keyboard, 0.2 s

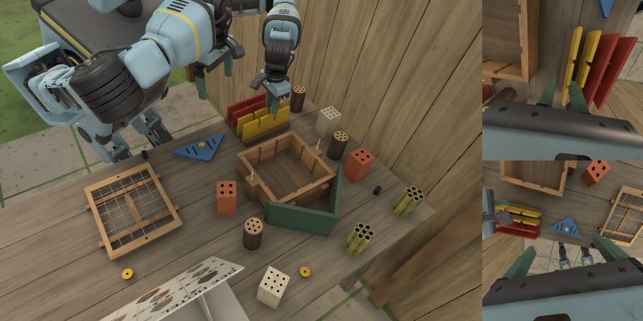R -56 534 708, 0 100 0, -54 0 -84, 110. L 121 706 811, 1 100 0, -46 1 89, 26. Base. Camera 1651, 2 77 63, 100 -2 0

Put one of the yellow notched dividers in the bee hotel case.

B 7 -3 3.0
